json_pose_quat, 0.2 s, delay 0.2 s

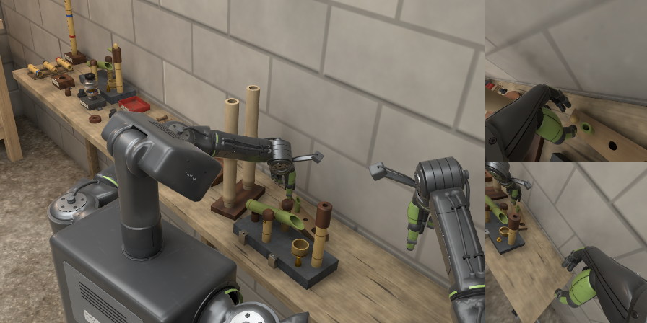R 460 -301 311, -4 0 -100, 97 23 -4, 46, tips 15 16 124, 24 77 125, 6 77 125, -10 40 66, -22 39 60. L 710 145 74, 8 -12 -99, -83 -56 0, 36, tips 15 -21 124, 24 -72 125, 6 -72 125, -10 -40 66, -22 -39 60. Base. Camera -389 -515 971, 67 52 -53, 63 -78 4
{"right": {"position": [0.460, -0.301, 0.311], "rotation": [0.013, -0.619, -0.785, 0.013], "gripper": 0.046, "thumb": [0.015, 0.016, 0.124], "index": [0.024, 0.077, 0.125], "middle": [0.006, 0.077, 0.125], "ring": [-0.010, 0.040, 0.066], "little": [-0.022, 0.039, 0.060]}, "left": {"position": [0.710, 0.145, 0.074], "rotation": [0.034, 0.880, -0.470, 0.065], "gripper": 0.036, "thumb": [0.015, -0.021, 0.124], "index": [0.024, -0.072, 0.125], "middle": [0.006, -0.072, 0.125], "ring": [-0.010, -0.040, 0.066], "little": [-0.022, -0.039, 0.060]}, "base": [0.000, 0.000, 0.000]}

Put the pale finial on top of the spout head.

{"right": {"position": [0.461, -0.299, 0.311], "index": [0.024, 0.078, 0.126], "little": [-0.021, 0.039, 0.060]}, "left": {"position": [0.709, 0.147, 0.073], "ring": [-0.010, -0.041, 0.065], "little": [-0.021, -0.039, 0.060]}}
